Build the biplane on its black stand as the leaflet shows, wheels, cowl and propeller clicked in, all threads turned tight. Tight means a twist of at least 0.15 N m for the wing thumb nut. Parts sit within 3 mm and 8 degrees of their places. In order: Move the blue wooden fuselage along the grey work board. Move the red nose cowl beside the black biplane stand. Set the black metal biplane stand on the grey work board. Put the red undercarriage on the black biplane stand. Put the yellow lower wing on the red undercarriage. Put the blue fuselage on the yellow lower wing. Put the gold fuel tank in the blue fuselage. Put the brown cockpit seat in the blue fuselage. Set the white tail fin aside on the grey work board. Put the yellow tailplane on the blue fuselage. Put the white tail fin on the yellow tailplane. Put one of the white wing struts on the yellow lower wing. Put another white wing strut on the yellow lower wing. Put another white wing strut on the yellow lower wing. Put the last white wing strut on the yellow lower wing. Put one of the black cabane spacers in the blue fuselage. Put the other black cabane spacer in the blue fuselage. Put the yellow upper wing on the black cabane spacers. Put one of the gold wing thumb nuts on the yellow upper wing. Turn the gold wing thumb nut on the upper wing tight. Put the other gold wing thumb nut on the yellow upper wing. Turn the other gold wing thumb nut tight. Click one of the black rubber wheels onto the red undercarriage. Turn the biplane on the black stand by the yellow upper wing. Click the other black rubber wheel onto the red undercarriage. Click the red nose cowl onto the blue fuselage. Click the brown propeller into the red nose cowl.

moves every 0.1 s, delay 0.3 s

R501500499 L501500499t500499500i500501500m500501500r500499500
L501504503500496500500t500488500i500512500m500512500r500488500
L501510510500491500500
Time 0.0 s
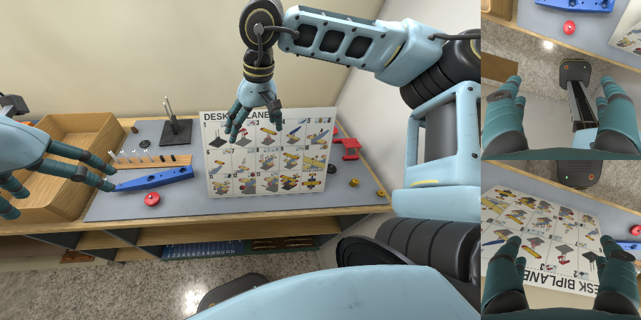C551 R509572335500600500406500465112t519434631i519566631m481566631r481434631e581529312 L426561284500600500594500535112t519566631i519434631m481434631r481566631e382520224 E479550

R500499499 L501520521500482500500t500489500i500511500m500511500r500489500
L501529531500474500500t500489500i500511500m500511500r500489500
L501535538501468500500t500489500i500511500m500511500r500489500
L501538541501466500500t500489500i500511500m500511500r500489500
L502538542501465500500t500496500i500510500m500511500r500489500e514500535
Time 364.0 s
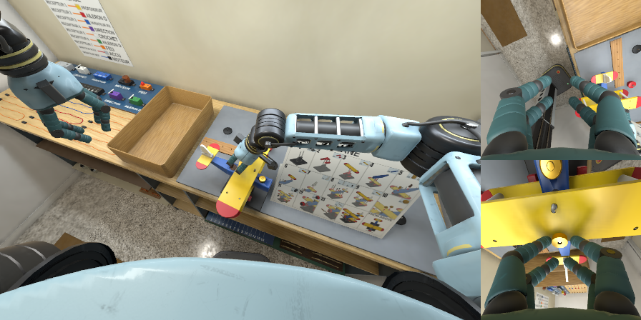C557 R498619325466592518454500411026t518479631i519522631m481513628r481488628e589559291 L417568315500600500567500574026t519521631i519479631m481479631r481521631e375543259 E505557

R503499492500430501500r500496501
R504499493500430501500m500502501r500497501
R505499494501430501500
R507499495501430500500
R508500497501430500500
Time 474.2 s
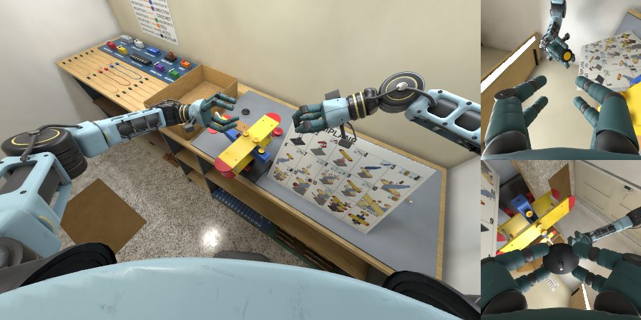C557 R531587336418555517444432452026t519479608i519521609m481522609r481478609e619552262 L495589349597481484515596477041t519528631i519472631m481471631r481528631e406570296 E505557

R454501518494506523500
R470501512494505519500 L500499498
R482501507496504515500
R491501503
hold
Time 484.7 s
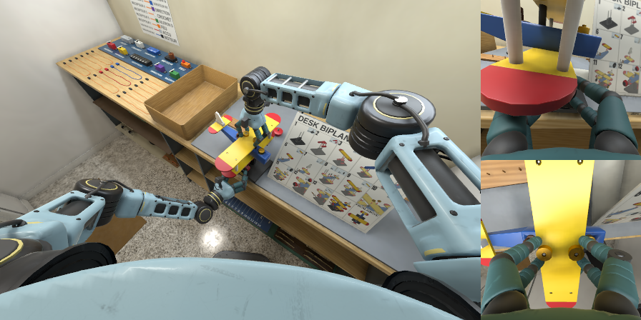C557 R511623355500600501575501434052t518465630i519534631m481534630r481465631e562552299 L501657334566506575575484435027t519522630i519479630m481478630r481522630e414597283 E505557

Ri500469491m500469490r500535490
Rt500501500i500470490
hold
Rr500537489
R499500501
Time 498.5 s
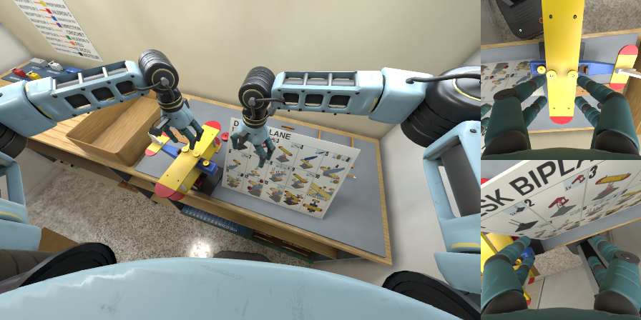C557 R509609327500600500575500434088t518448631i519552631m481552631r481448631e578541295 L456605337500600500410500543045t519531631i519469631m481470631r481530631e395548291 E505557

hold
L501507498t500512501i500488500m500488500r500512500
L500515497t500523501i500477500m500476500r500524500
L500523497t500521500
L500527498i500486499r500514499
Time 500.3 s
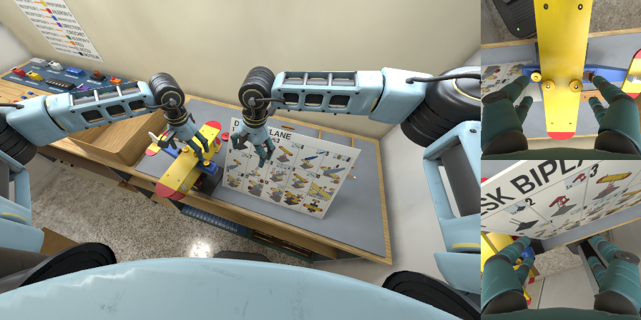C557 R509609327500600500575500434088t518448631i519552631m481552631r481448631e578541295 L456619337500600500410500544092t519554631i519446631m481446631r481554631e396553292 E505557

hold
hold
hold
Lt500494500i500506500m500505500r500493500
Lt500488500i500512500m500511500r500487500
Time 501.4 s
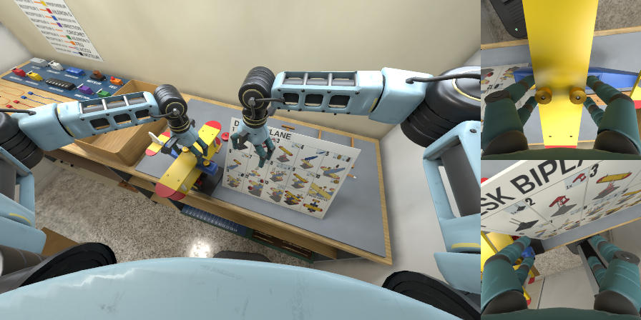C557 R509609327500600500575500434088t518448631i519552631m481552631r481448631e578541295 L456625337500600500410500544070t519542631i519455631m481456631r481543631e396555292 E505557

Lt500461488i500558476m500557477r500443476
hold
Li500558476
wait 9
L502497498
L502494498
L502491498
L502487498
L502484498
L502482498
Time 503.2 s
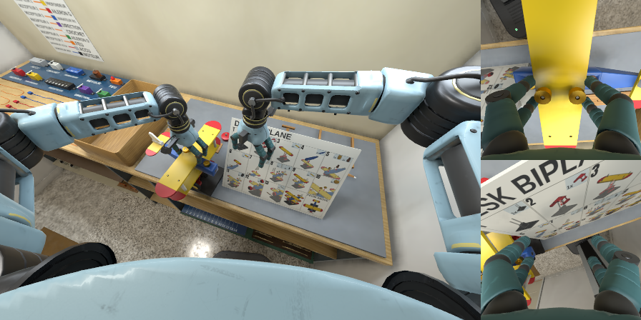C557 R509609327500600500575500434088t518448631i519552631m481552631r481448631e578541295 L456624337500600500410500544067t519540631i519457631m481457631r481540631e396555291 E505557

L502481498
L502481497
hold
L502476497
hold
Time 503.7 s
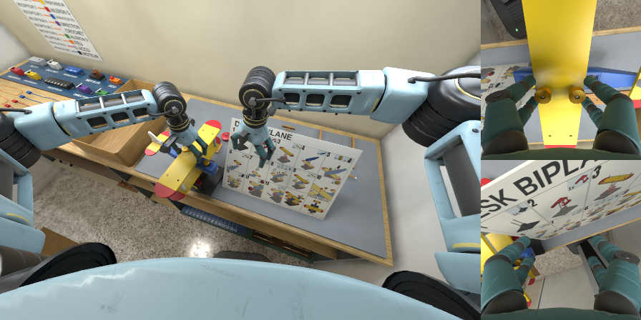C558 R509608326500600500575500434088t518448631i519552631m481552631r481448631e579541294 L456622336500600500410500544067t519540631i519457631m481457631r481540631e396554290 E505557

hold
hold
hold
hold
hold
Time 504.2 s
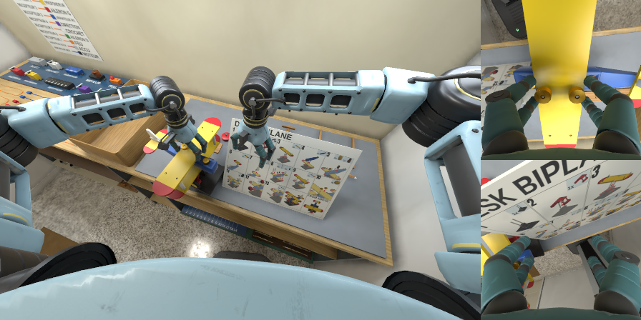C558 R509609326500600500575500434088t518448631i519552631m481552631r481448631e579541294 L456619336500600500410500544067t519540631i519457631m481457631r481540631e396553290 E505557

L501488497
hold
L498490499
L493492501500502500500
L487494503500503500500
L482494505501505501500
L478499505500505501500t500474489i500541476m500541475r500460476
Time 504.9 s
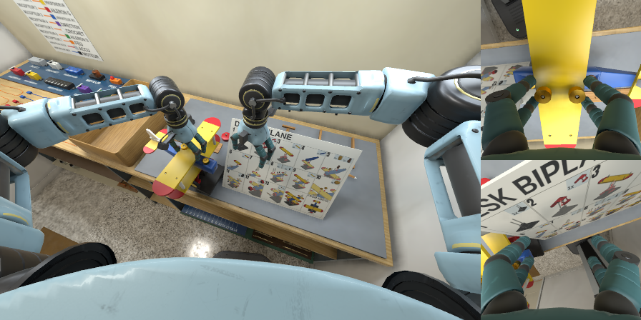C558 R509609326500600500575500434088t518448631i519552631m481552631r481448631e579541294 L455620337500600500411500545067t519540631i519457631m481457631r481540631e395554289 E505557

L476514509500506501500t500524508i500466512m500472508r500530509
L476513511499507500500i500465512
L484509507499506500500
L505501497500498501500m500479505
Lm500481504
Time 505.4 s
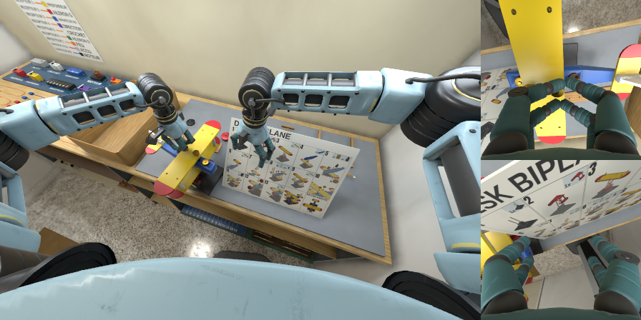C557 R509609327500600500575500434088t518448631i519552631m481552631r481448631e578542296 L446620342500600500415500552027t519526630i519482628m481484626r481519629e392554289 E505557

Lm500479505
Lm500487503
L502498498500500500500m500499500
L501496498m500505499
L501490498
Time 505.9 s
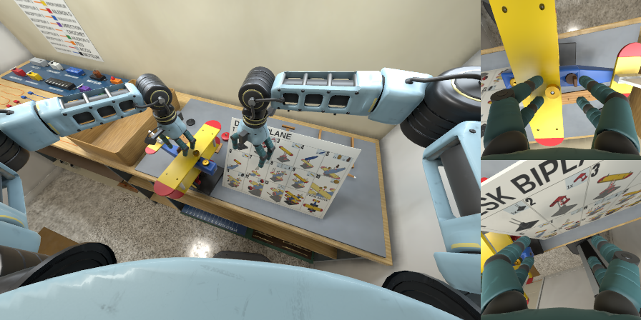C557 R509609327500600500575500434088t518448631i519552631m481552631r481448631e578541295 L447620341500600500414500551052t519534631i519466631m481461632r481534631e392554288 E505557

L501485498
R501500499 L501483499
L501485499
hold
hold
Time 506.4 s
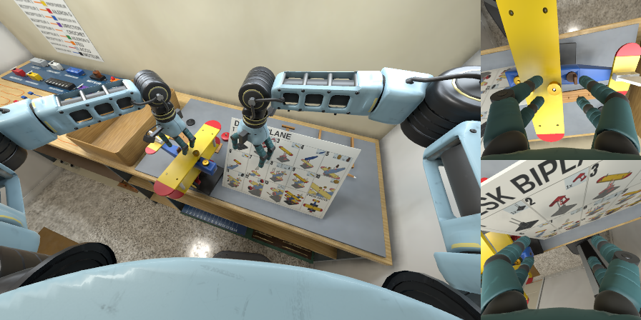C557 R509609327500600500575500434088t518448631i519552631m481552631r481448631e578541295 L447616341500600500414500551052t519534631i519466631m481465631r481534631e392553288 E505557

hold
hold
L504499497t500508500i500492500m500492500r500509500
L508499496500498500500t500519500i500481500m500482500r500519500
L513499494500497500500
L516499493500497501500
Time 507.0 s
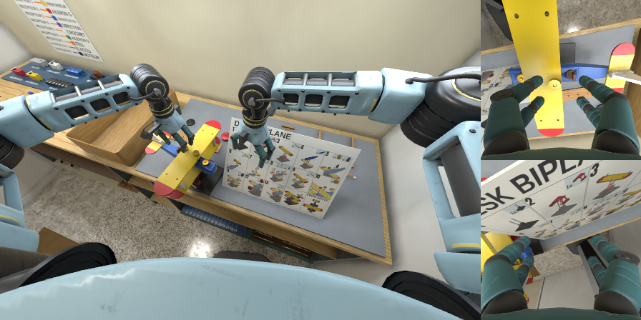C557 R509609327500600500575500434088t518448631i519552631m481552631r481448631e578541295 L447614341500600500414500551055t519536631i519465631m481464631r481535631e392552288 E505557

L517499492500497501500
L516499493500497500500
L512499494
L509499496500498500500
L505499497
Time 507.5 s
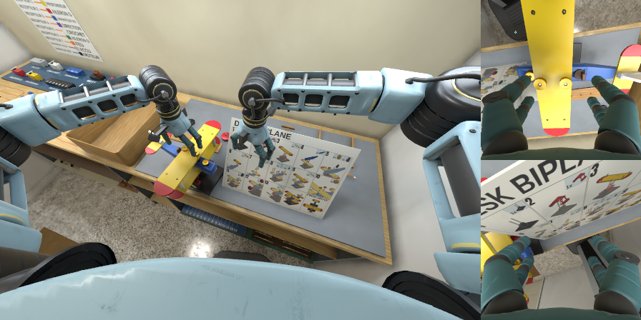C557 R509609327500600500575500434088t518448631i519552631m481552631r481448631e578541295 L453614339499600500412499547089t519553631i519448631m481448631r481552631e394552290 E505557

hold
hold
hold
L501508498
L501517498500500499500
L501526499
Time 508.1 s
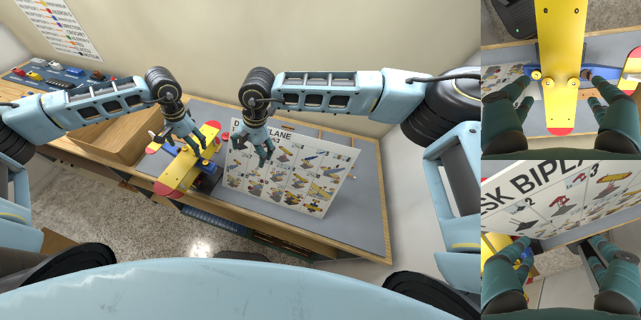C557 R509609327500600500575500434088t518448631i519552631m481552631r481448631e578541295 L455614338500600500411500545089t519553631i519448631m481448631r481552631e395552291 E505557

L500530499
L501526499500501500500
L501520498
L501511498
hold
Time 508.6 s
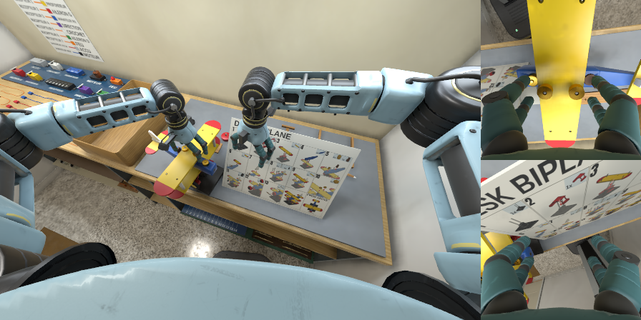C557 R509609327500600500575500434088t518448631i519552631m481552631r481448631e578541295 L455624338500600500411501546089t519553631i519448631m481448631r481552631e396556291 E505557

hold
hold
Lt500495500i500506500m500506500r500494500
Lt500489500i500512500m500512500r500488500
Lt500489500i500512500m500512500r500488500
Lt500489500i500512500m500512500r500488500
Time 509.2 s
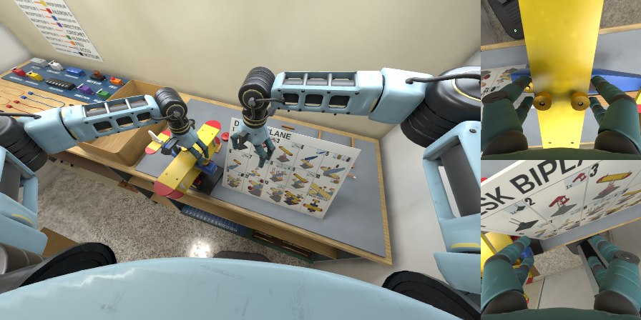C557 R509609327500600500575500434088t518448631i519552631m481552631r481448631e578541295 L455627338500600500411500546089t519553631i519448631m481448631r481552631e396558291 E505557

Lt500498500i500505500m500505500r500495500
Lt500484498i500526496m500526496r500473496
Lt500470494i500547486m500546486r500453486
Lt500462488i500556476m500556476r500444476
Lt500463489
hold
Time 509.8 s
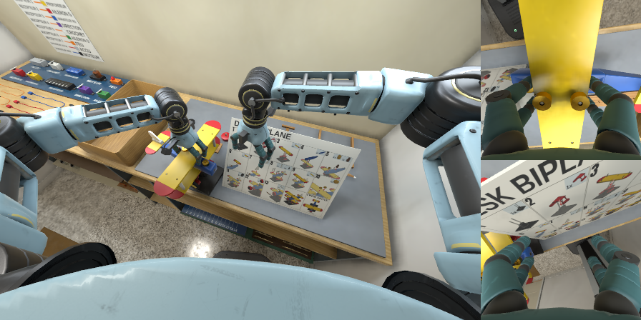C557 R509609327500600500575500434088t518448631i519552631m481552631r481448631e578541295 L455628338500600500411500546065t519540631i519459631m481460631r481541631e396558291 E505557

Lt499465490r500447477
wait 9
L501494499
L501492499
L501489499
L501487499
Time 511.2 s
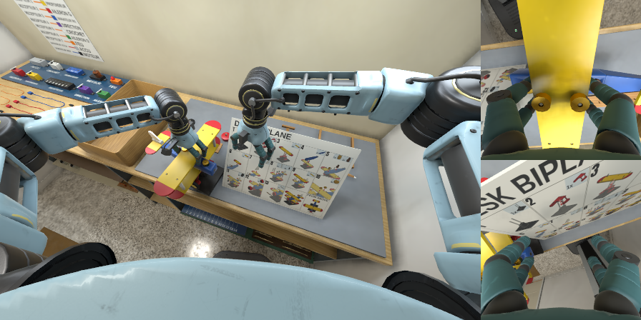C557 R509609327500600500575500434088t518448631i519552631m481552631r481448631e578541295 L455628338501600500411501546063t518539630i519460631m481460631r481539631e396558291 E505557

L497486500501501500500
L491486503501503500500e498492499
L484486506501505500500
L478486508501506501500
L474487510501507501500
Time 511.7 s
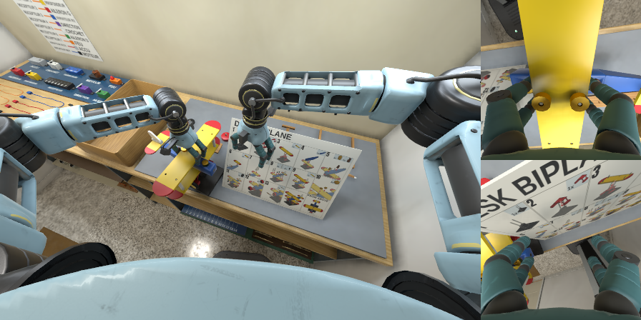C558 R509609326500600500575500434088t518448631i519552631m481552631r481448631e578541294 L454627337501600499412501547063t518539630i519460631m481460631r481539631e395557289 E505557

L474487511501508501500
L475486510501510501500
L477486510501511501500
L476487510501513501500
L477487510501514501500
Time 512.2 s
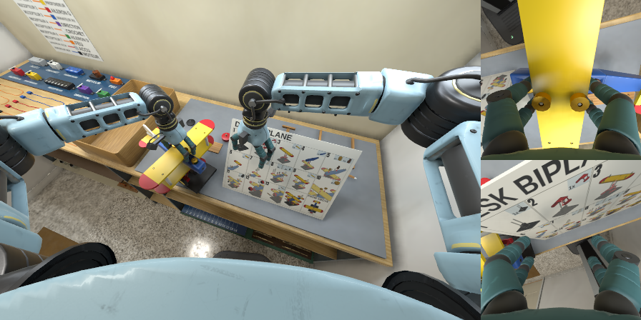C558 R509609326500600500575500434088t518448631i519552631m481552631r481448631e579541294 L443628342501600499418502557063t518539630i519460631m481460631r481539631e393556286 E505557

L481488508501516501500
L486487505501518500500
L491487502501520500500
L494487500501521500500
L496488499501522501500
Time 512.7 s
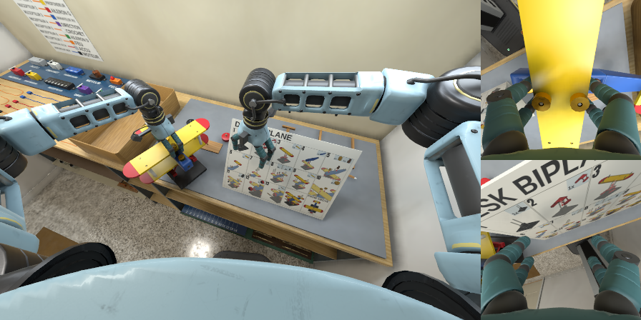C558 R509609326500600500575500434088t518448631i519552631m481552631r481448631e580541294 L433628347500600499433501574063t518539630i519460631m481460631r481539631e391556284 E505557

L496488500501522501500
L496488500500522501500
L496487500500521500500
L496487500501521500500
L496487500501521500500
